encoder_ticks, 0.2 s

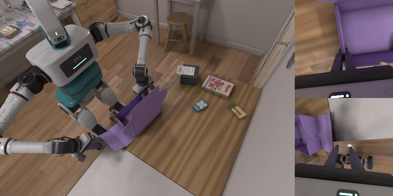R joints 78 75 -92 110 -70 57 -137, 416 -241 802, 9 54 -84, -30 -79 -54, 37. L joints 101 31 -111 97 -83 74 -124, 467 135 810, 0 1 -100, -14 -99 -1, 9. Torso joints 281. Base. Camera 923 -352 1728, -40 44 -81, 82 56 -10
2933,2903,998,3301,1249,2691,495,37,3193,2399,787,3155,1108,2892,636,9,281,0,0,2048

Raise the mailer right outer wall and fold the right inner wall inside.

2939,2909,1018,3286,1310,2700,459,42,3186,2392,782,3156,1102,2884,643,6,282,0,0,2048
